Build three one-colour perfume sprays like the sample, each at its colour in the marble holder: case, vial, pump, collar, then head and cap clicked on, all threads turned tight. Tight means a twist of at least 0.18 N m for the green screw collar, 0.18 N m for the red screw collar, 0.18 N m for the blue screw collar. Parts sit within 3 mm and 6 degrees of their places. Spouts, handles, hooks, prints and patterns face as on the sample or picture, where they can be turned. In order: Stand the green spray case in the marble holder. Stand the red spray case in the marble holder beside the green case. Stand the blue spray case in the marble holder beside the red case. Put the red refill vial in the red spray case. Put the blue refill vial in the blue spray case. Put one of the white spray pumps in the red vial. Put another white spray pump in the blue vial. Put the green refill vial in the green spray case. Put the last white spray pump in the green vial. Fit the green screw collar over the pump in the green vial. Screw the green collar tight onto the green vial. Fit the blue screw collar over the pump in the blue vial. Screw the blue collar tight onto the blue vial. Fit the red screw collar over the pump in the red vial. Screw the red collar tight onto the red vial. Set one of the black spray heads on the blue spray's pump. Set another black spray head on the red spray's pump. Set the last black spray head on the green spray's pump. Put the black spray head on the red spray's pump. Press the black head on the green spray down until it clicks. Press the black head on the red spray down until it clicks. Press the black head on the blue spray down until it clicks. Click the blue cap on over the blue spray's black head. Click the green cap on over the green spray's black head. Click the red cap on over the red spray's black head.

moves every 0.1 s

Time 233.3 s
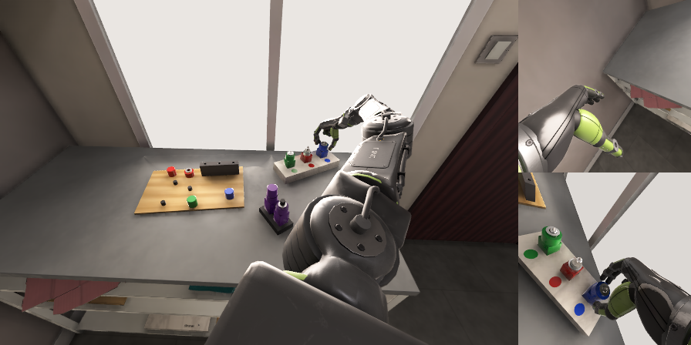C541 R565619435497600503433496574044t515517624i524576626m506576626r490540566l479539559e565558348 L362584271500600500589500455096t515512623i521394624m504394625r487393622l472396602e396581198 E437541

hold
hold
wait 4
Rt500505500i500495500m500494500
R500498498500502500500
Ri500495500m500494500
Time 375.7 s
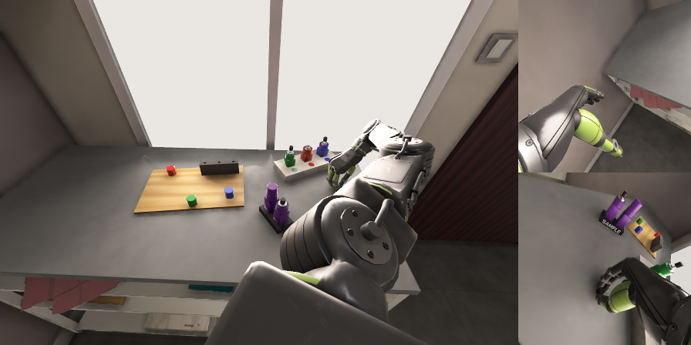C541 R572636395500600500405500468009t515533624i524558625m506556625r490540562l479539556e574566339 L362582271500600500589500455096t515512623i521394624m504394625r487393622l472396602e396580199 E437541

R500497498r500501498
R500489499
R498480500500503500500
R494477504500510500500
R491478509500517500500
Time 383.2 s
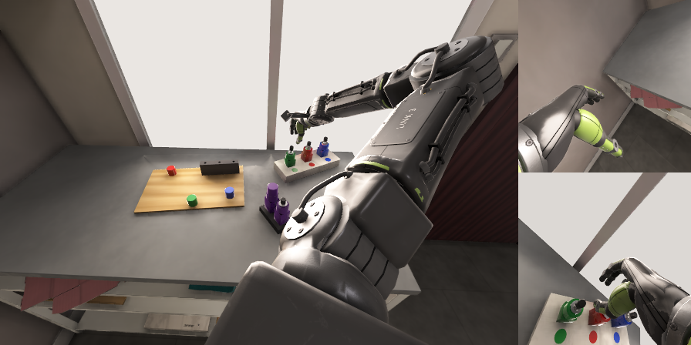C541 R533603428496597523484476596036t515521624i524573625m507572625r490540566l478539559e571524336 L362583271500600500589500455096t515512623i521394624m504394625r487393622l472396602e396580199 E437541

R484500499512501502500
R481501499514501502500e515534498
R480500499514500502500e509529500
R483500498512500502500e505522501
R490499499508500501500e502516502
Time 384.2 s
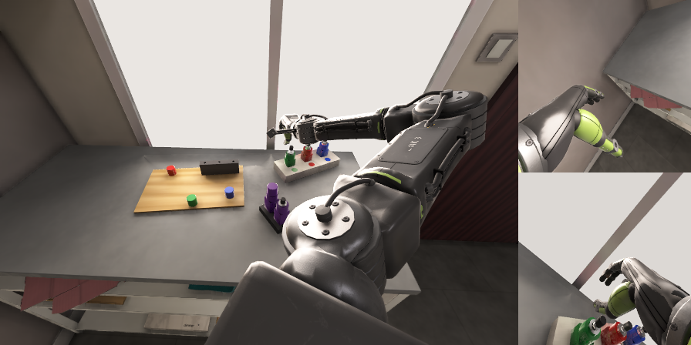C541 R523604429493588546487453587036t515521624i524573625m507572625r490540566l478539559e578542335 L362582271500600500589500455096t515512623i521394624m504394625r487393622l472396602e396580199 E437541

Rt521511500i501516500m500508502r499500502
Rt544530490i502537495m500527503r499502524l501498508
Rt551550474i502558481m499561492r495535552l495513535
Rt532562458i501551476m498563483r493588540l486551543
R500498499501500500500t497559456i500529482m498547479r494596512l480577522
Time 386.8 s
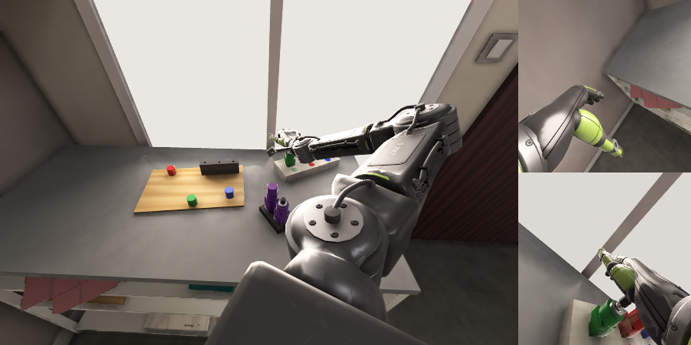C541 R523620429493588547487453587000t565596580i523581605m504584611r487578606l469569591e576549339 L362582271500600500589500455096t515512623i521394624m504394625r487393622l472396602e396580199 E437541

hold
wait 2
R500507500
R501515501
R501517501
R501515501
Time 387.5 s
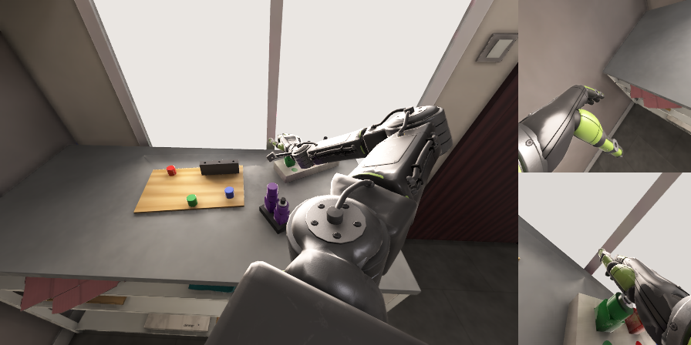C541 R523626430493588547487453587000t565596580i523581605m504584611r487578606l469569591e574551341 L362582271500600500589500455096t515512623i521394624m504394625r487393622l472396602e396580199 E437541

R500512500
R500508499
R501508498499500500500
R501511498
R501513498
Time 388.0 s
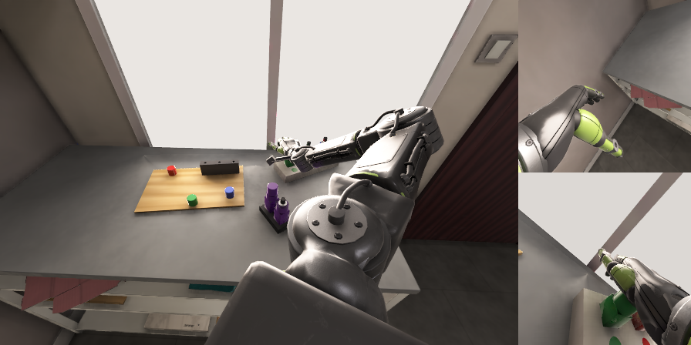C541 R523630431493588546486453587000t565596580i523581605m504584611r487578606l469569591e572552344 L362582272500600500589500455096t515512623i521394624m504394625r487393622l472396602e396580200 E437541

R501514499
R501514499
hold
hold
hold
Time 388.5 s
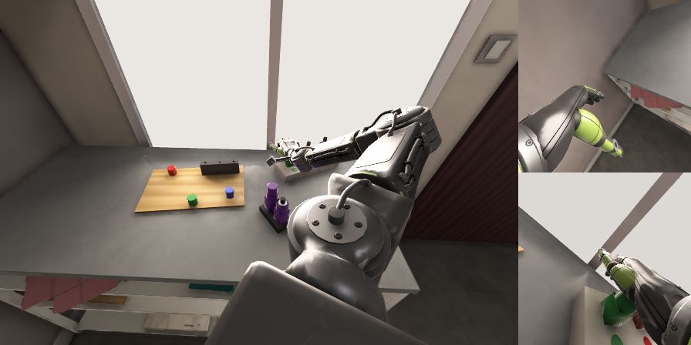C541 R523631431494589546486454588000t565596580i523581605m504584611r487578606l469569591e571553345 L362582272500600500589500455096t515512623i521394624m504394625r487393622l472396602e396580201 E437541

R500502499
R500492500
R502479502
R505469502503501501500
R516473504502504501500
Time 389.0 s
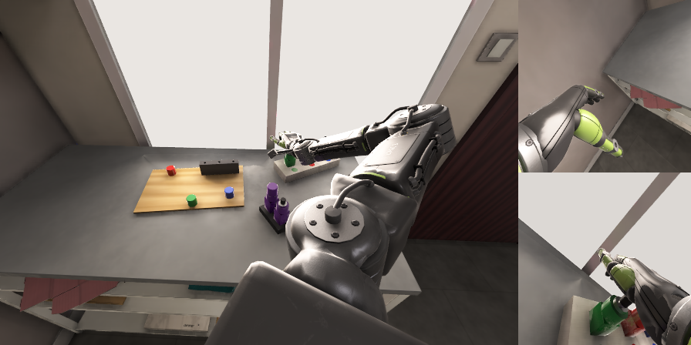C541 R525622431494588546488453588000t565596580i523581605m504584611r487578606l469569591e574550340 L362582271500600500589500455096t515512623i521394624m504394625r487393622l472396602e396580199 E437541

R528484509501506500500
R533494513500507500500
R532498514500507500500
R526499510500506500500
R517498506501504500500
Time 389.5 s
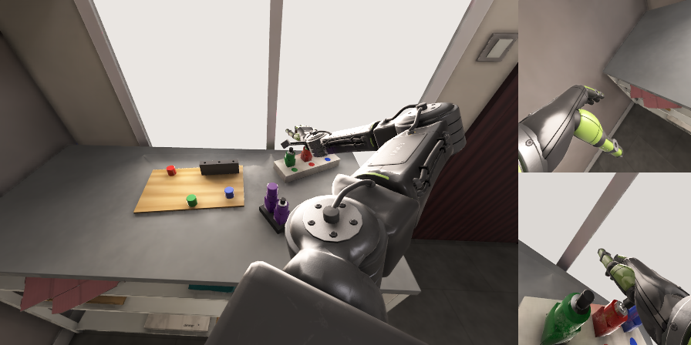C541 R540620437499589546498454589000t565596580i523581605m504584611r487578606l469569591e576548338 L362582271500600500589500455096t515512623i521394624m504394625r487393622l472396602e396580199 E437541

R509497502
hold
hold
R500499499
hold
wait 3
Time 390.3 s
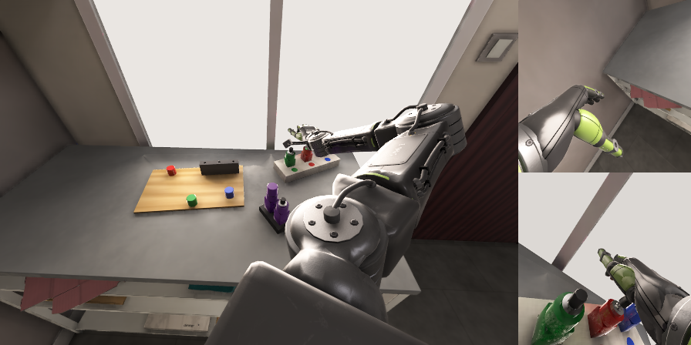C541 R542620438500588547499453588000t565596580i523581605m504584611r487578606l469569591e576548338 L362582271500600500589500455096t515512623i521394624m504394625r487393622l472396602e396580199 E437541

R500506500
R500515500
R500517500
R500515500
R501512500
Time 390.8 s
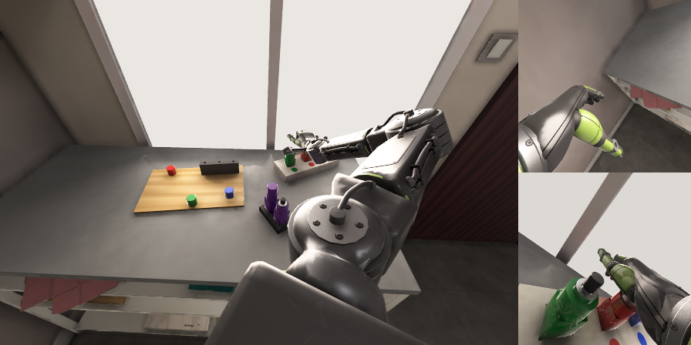C541 R542628438499588547499453588000t565596580i523581605m504584611r487578606l469569591e574552340 L362582271500600500589500455096t515512623i521394624m504394625r487393622l472396602e396580199 E437541

R500509499
R501508498
R500510498
R500512499
R500513500
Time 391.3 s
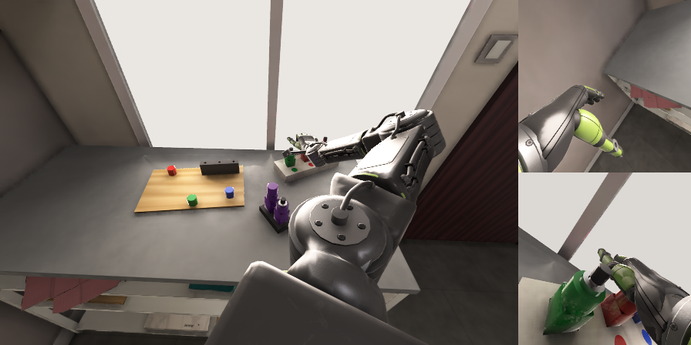C541 R543631440500588547499453588000t565596580i523581605m504584611r487578606l469569591e573554343 L362582272500600500589500455096t515512623i521394624m504394625r487393622l472396602e396580201 E437541

hold
hold
hold
hold
R500502499
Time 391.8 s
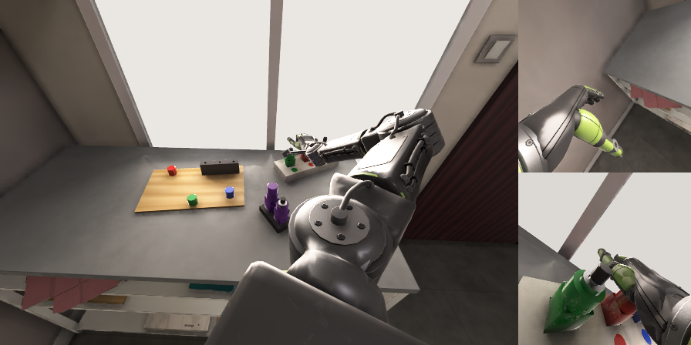C541 R543631440500589546499454589000t565596580i523581605m504584611r487578606l469569591e572553344 L362582272500600500589500455096t515512623i521394624m504394625r487393622l472396602e396580201 E437541

R500492500
R500479501502499501500
R502467500502497501500
R507471500502493500500
R511484501501488500500
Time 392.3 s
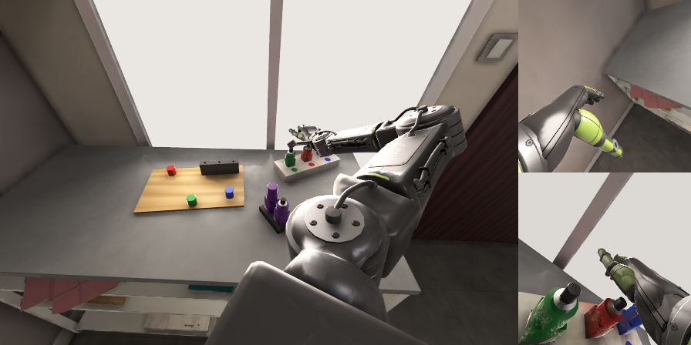C541 R544621439497588547494453588000t565596580i523581605m504584611r487578606l469569591e577549338 L362582271500600500589500455096t515512623i521394624m504394625r487393622l472396602e396580199 E437541

R514493504500486501500
R515498504500486501500
R514499504500486500500
R514499503500486500500
R513498503501486500500
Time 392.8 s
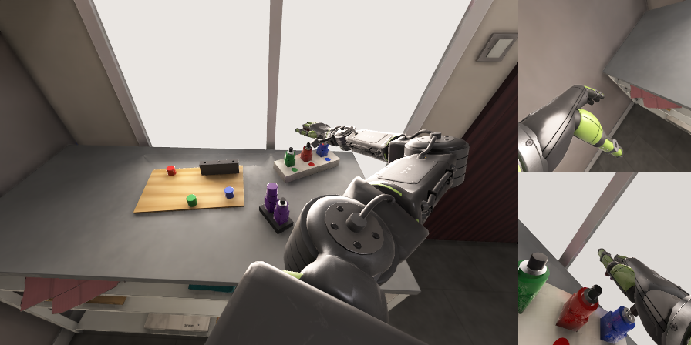C541 R552620442484588544469453583000t565596580i523581605m504584611r487578606l469569591e581560332 L362582271500600500589500455096t515512623i521394624m504394625r487393622l472396602e396580199 E437541

R513498503501487501500
R510498502500490501500
R505498501500493500500
R502498500
R500498499500499500500
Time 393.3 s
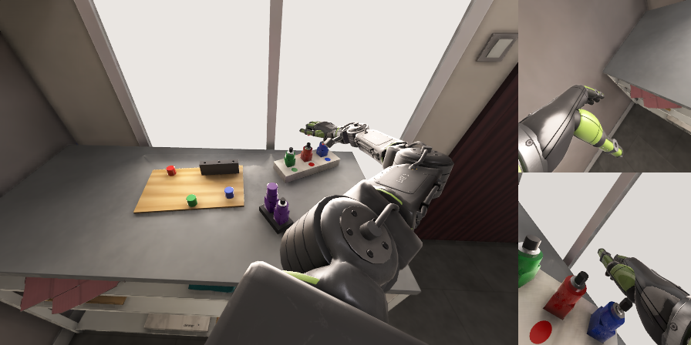C541 R556620443477588541458453577000t565596580i523581605m504584611r487578606l469569591e579569333 L362582271500600500589500455096t515512623i521394624m504394625r487393622l472396602e396580199 E437541

R500498499
hold
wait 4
R500506499
R501514499
R501517499
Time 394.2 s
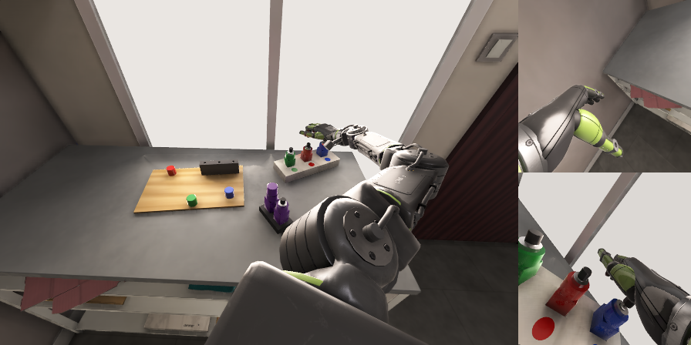C541 R556622443477588541457453577000t565596580i523581605m504584611r487578606l469569591e577571334 L362582271500600500589500455096t515512623i521394624m504394625r487393622l472396602e396580199 E437541

R501516499
R501512499
R501509499
R500508498
R500510498
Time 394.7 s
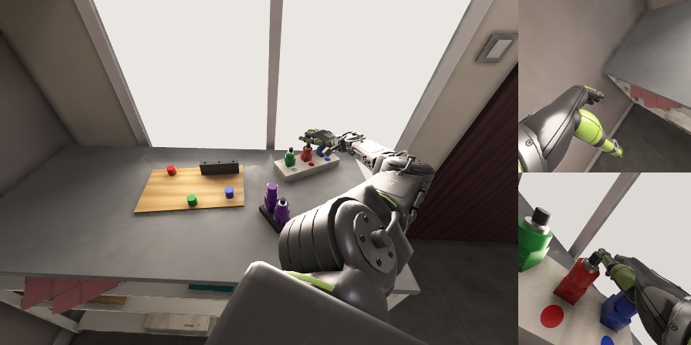C541 R556630444477588541458453577000t565596580i523581605m504584611r487578606l469569591e575576335 L362582271500600500589500455096t515512623i521394624m504394625r487393622l472396602e396580200 E437541

R501511499
R501512499
R501511498
hold
hold
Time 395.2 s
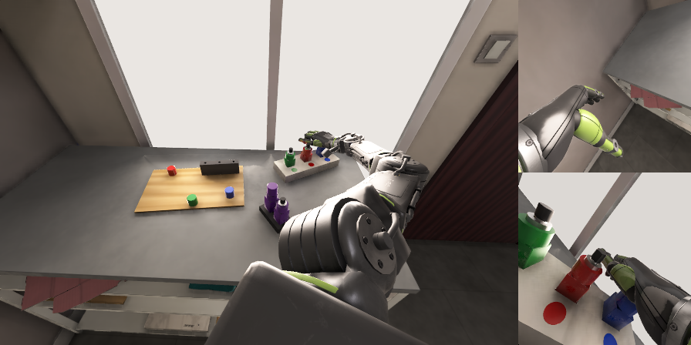C541 R556631444478589541457454578000t565596580i523581605m504584611r487578606l469569591e574576338 L362582272500600500589500455096t515512623i521394624m504394625r487393622l472396602e396580201 E437541

R500503499
R500494499
R499482499
R498472498
R498472497
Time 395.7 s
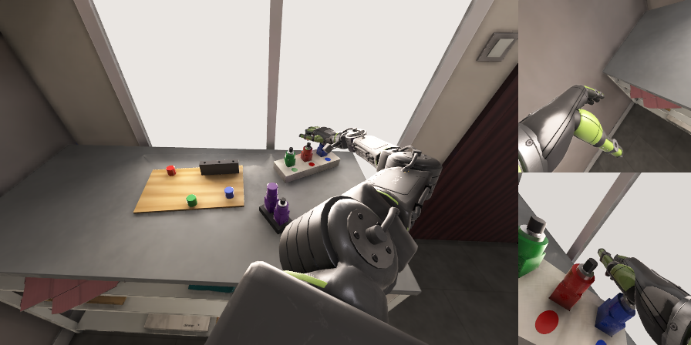C541 R556625443478589541457454578000t565596580i523581605m504584611r487578606l469569591e577571334 L362582271500600500589500455096t515512623i521394624m504394625r487393622l472396602e396580199 E437541

R499480497
R499489498
hold
hold
hold
